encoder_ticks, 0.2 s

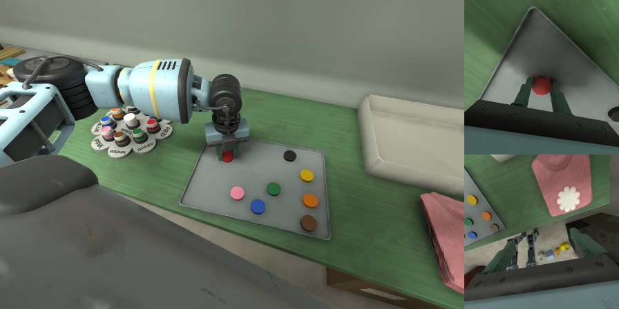R joints 146 65 -98 121 -69 100 -123, 394 -303 1083, 0 0 -100, 0 -100 0, 110. L joints 110 42 -95 105 -97 83 -81, 490 193 868, 0 0 -100, 59 -81 0, 36. Torso joints 415. Base. Head 25 52. Camera 178 32 1316, 56 26 -78, 42 -91 0
3710,2788,930,3429,1263,3183,652,110,3297,2524,972,3238,950,2992,1132,36,415,0,0,2048,2332,2636

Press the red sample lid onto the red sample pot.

3710,2787,930,3430,1263,3183,652,110,3312,2533,982,3246,964,3008,1128,30,415,0,0,2048,2331,2636
